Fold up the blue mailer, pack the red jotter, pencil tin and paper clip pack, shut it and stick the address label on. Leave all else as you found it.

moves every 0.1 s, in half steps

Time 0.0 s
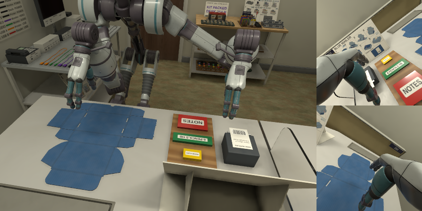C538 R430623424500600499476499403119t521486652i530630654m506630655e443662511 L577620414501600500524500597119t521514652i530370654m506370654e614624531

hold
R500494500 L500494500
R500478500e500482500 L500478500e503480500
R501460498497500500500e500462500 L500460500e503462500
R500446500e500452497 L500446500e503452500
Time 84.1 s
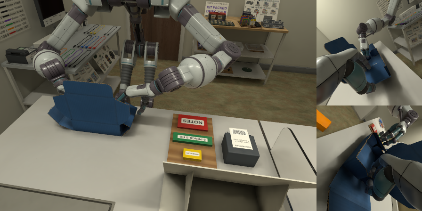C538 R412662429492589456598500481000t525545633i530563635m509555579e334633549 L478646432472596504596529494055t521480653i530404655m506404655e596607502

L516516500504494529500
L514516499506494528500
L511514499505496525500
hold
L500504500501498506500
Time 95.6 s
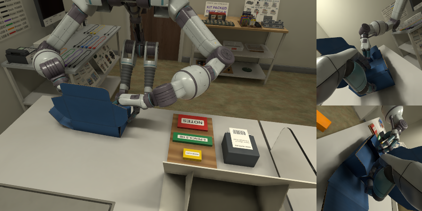C538 R412661429492590456598500481000t526545633i530563635m509555579e334632549 L465655430460591507591541495057t521481653i530404655m506403654e589614500

hold
Lt501498499
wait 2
Lt500498500
hold
L500498500
hold
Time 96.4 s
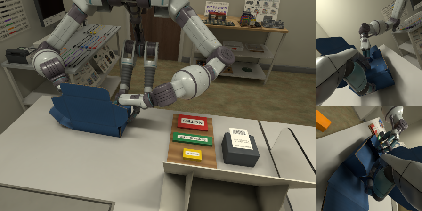C538 R412661429492590456598500481000t526545633i530563635m509555579e334632549 L465655430460591507591541496057t522481653i530404655m506403654e589613500

hold
hold
Rt502516493i501487492m500500501 L497512500495500496500t500499500i500504499m500503500
Rt503520489i502483488 L499526502490500490500i500508499m500507500
Ri503482488 L502530501491500480500t500500501i500511500m500499500
R498502499t504521488m500500499 L504524498494500466500i500511500
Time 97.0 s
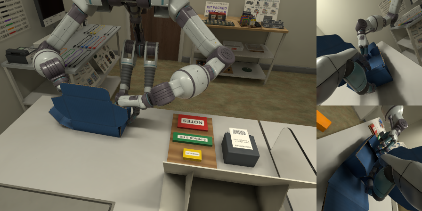C538 R413661430492590456598500481000t526545633i528564635m509555579e334632549 L466659430467594503594533494051t522480653i530410654m506407654e589612499

L505512497497500456500t500494500i500501500m500501500
L505502497498500455500e482452446
L503496497497500469500t500492499i500500499m500506500
L501498498499500486500t500494499i500503499m500505499
Li500504499
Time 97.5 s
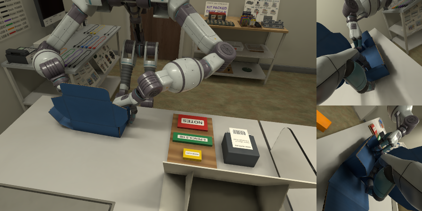C538 R412661429492590456598500481000t525546633i528564635m509555578e333632548 L468661430496600500600504494042t522473653i530412654m506409654e586604489

Lt500497500i500504500m500504500
Lt500498500m500503500
Li500503500m500503500
Lt500498500i500504500m500504500
Lt500497500
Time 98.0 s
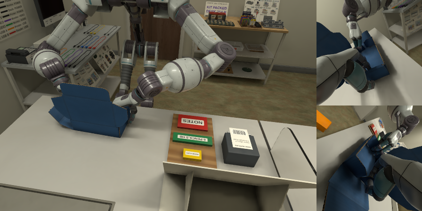C538 R412661429492590456598500481000t525546633i528564635m509555578e333632549 L468661430496600501600504494036t522470653i530415654m506412655e585604489

Li500504499m500504499
Lt500497500i500504499m500504499
Li500504499m500504499
L499498494500500497500t500498500
L499496492498500496500t500497499i500504499m500504499
